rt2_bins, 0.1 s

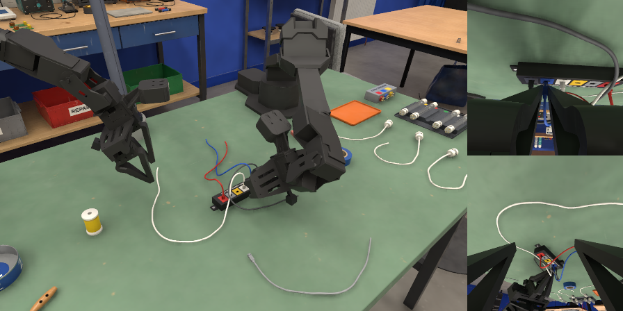R 306 -45 897, 22 40 -89, -92 39 -5, 66. L 378 144 837, -78 -8 -62, 10 -99 0, 5. Camera 816 -196 1268, -69 46 -56, 54 84 1

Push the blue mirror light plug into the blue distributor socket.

0 128 128 128 128 128 128 1 128 128 129 126 123 128 255
